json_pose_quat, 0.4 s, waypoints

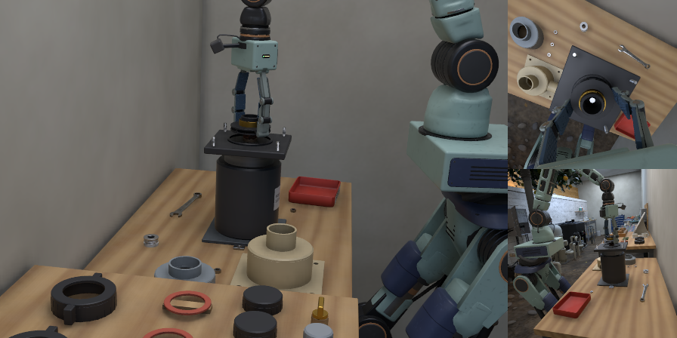R 459 -58 253, 0 0 -100, 49 -87 0, 87. Camera 507 1360 571, -4 -96 -28, -100 3 4
{"arm": {"position": [0.459, -0.058, 0.253], "rotation": [0.002, -0.967, -0.255, -0.002], "gripper": 0.087}}

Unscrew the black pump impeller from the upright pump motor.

{"arm": {"position": [0.459, -0.056, 0.251], "rotation": [-0.003, -0.776, -0.631, -0.002], "gripper": 0.078}}
